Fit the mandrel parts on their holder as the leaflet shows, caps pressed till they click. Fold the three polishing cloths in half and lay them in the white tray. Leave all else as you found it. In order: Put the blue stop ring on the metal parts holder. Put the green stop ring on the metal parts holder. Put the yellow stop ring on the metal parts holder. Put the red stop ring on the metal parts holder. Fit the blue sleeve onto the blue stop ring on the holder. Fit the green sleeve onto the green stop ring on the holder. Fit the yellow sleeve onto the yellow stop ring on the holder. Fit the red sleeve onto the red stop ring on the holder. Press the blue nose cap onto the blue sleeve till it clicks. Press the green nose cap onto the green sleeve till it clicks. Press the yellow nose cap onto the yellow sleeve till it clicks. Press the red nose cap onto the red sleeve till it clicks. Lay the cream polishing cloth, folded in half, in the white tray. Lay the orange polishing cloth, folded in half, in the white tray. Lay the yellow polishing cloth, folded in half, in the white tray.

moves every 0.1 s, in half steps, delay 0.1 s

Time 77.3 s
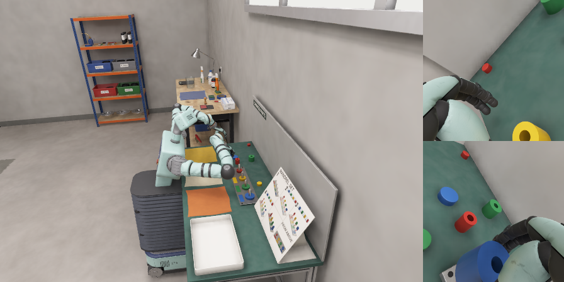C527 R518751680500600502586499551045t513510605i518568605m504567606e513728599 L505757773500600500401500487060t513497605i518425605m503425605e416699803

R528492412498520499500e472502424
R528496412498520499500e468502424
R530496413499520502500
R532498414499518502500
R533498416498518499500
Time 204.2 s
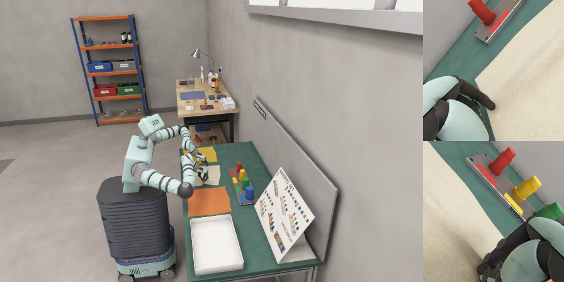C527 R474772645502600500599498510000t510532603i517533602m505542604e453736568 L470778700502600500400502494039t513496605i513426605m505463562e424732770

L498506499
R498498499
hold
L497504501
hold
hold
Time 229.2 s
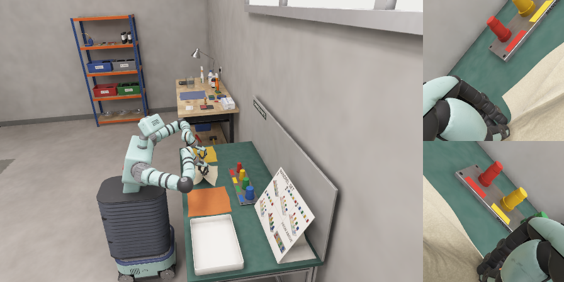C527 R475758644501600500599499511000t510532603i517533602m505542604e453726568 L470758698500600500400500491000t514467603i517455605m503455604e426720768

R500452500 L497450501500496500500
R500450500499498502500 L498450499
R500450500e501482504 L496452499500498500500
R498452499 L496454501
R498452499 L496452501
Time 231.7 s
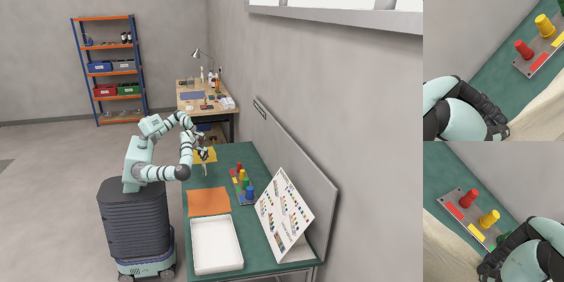C527 R477730644500600500599500513000t510532603i517533602m505542604e451707569 L470730699500600500401500487000t514467603i517455605m503455604e423700766

R520500504 L520500502e515522492
R526502504 L524500504e515520492
R532502504 L530500505e512518495
R534500505 L534500507501500498500
R534500507e513528517 L536502505
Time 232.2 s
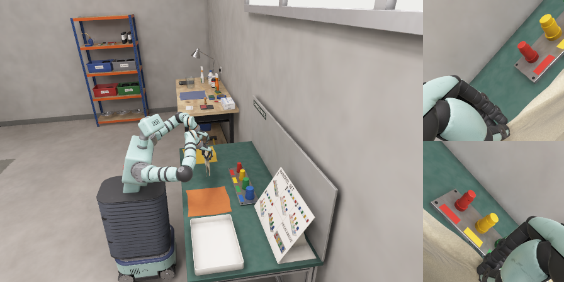C527 R484731645500600500599500513000t510532603i517533602m505542604e453710571 L477731700499600500401499487000t514467603i517455605m503455604e425703764

R536502505 L536502505
R536502505 L536500505
R536500505 L536500505
R535500507501498498500 L534500505
R536502505 L535500507
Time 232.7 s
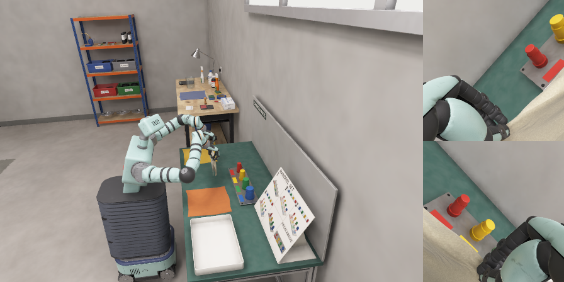C527 R495732647500600500599500513000t510532603i517533602m505542604e456715575 L488732701499600500401499487000t514467603i517455605m503455604e429707762

R534502505 L536502505
R534500505 L536502505
R535502507 L536502505
R535504507 L534504505
R532510506e509526524 L530508505
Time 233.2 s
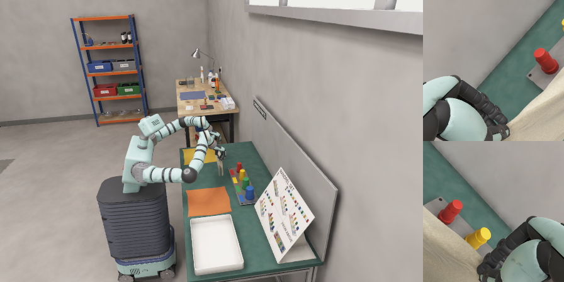C527 R506734649500600500599500514000t510532603i517533602m505542604e458719580 L498734703499600500401499487000t514467603i517455605m503455604e432711758

R524516504 L524516504
R504524499 L506524502501500498500
R484526497 L484526497
R474526496 L472526495
R470524495 L470524496
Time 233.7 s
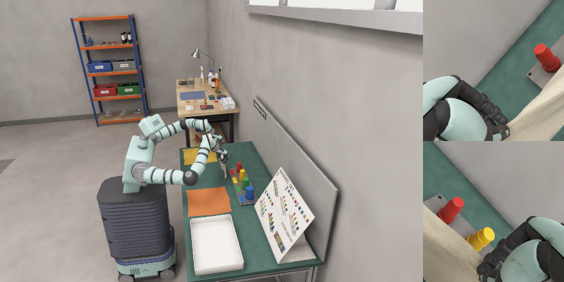C527 R508740649500600500599500514000t510532603i517533602m505542604e459724582 L501740703500600500401500487000t514467603i517455605m503455604e434715757

R470524496 L470526496
R470526496 L470526495
R470526495 L472524497
R470524495499500502500 L470522496
R470522496 L468522494
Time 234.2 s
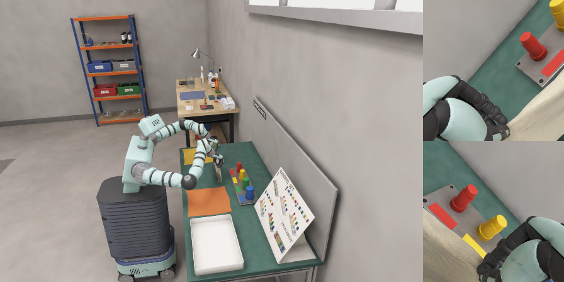C527 R500748648501600500599499514000t510532603i517533602m505542604e457728576 L493748702501600500401501487000t514467603i517455605m503455604e431717762

R468522496 L470524496
R468524494 L470524496
R470524495 L470524495
R470524496 L470524495e496518507
R470524496e496522494 L470524496e496522507
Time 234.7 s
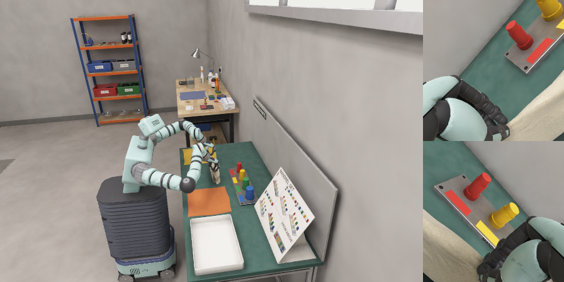C527 R492755647500600500599500514000t510532603i517533602m505542604e456730572 L485755701501600500401501487000t514467603i517455605m503455604e429720765

R470524496 L470524496
R470524495 L470524496
R470522495 L470522495
R470524496 L470524495
R470524496 L470526496
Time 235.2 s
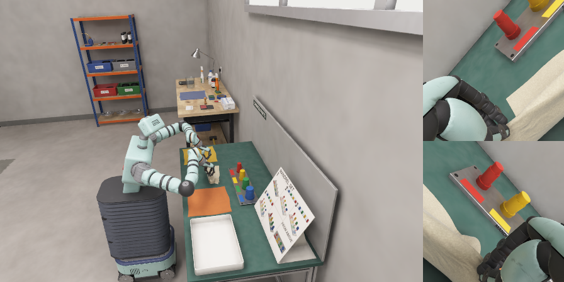C527 R484763646500600500599500514000t510532603i517533602m505542604e454734569 L477763700501600500401501487000t514467603i517455605m503455604e428723767

R470524495 L470524496
R470524495 L470524495
R470522496 L470524495
R470524496 L470524495
R470524495 L470522496
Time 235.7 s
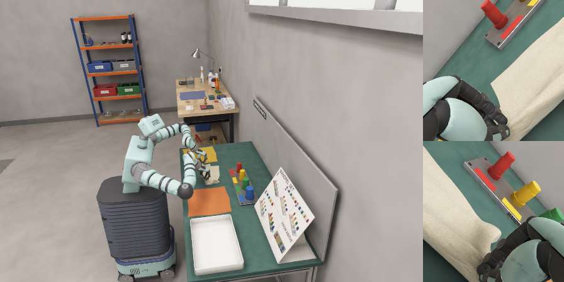C527 R477770645500600500599500514000t510532603i517533602m505542604e453737567 L470770699501600500401501487000t514467603i517455605m503455604e427726768

R474520496 L474520496
R476516496 L478518497
R482512498 L482514498
R487508500 L486508498
R492502499
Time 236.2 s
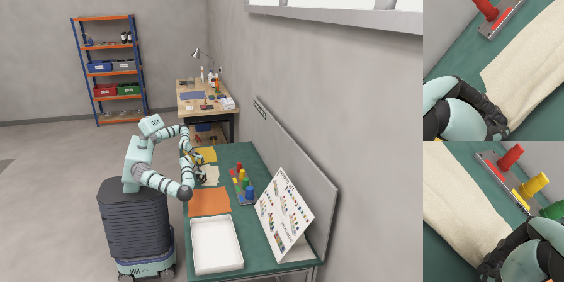C527 R471776644500600500599500514000t510532603i517533602m505542604e451740566 L464776698500600500401501487000t514467603i517455605m503455604e426729769

L496498499
R498498499
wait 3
Rt505520490i498491494m499494496 Lt501491497i500507497m501502500
Rt504506497i501506501m499505499 Lt500503500i500496500m500492501
Rt503489501i502524504m499514500 Lt499516502i500483501m500482502
